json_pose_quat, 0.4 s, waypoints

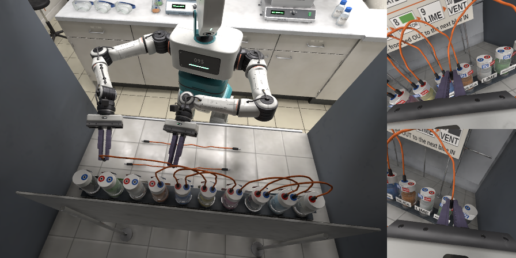R 698 -202 199, 86 35 -37, 43 -89 17, 11. L 634 60 200, 92 10 -37, 4 -98 -17, 11. Base. Camera 903 232 907, -52 -18 -83, -33 94 1
{"right": {"position": [0.698, -0.202, 0.199], "rotation": [0.056, -0.795, -0.230, -0.558], "gripper": 0.011}, "left": {"position": [0.634, 0.060, 0.200], "rotation": [0.081, -0.828, 0.033, -0.553], "gripper": 0.011}, "base": [0.000, 0.000, 0.000]}

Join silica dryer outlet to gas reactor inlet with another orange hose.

{"right": {"position": [0.731, -0.167, 0.211], "rotation": [0.069, -0.770, -0.124, -0.622], "gripper": 0.000}, "left": {"position": [0.688, 0.004, 0.211], "rotation": [0.080, -0.778, -0.061, -0.620], "gripper": 0.000}}
